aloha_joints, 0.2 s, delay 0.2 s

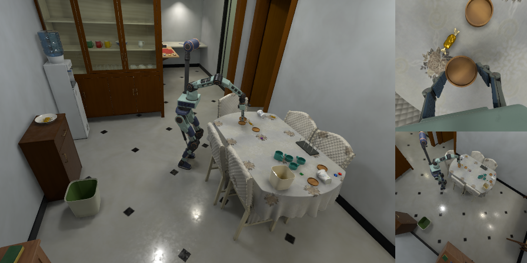R joints 27 58 43 86 -54 44 36, 653 2 849, 21 0 -98, -1 -100 -1, 86. Torso joints 366. Base. Camera 562 -2217 2031, -16 82 -55, 97 23 6
[0.477, 1.019, 0.753, 1.501, -0.941, 0.771, 0.626, 0.62, 0.366, 0.000, 0.000, 0.000]

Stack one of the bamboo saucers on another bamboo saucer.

[0.465, 1.040, 0.733, 1.496, -0.952, 0.750, 0.635, 0.58, 0.366, 0.000, 0.000, 0.000]
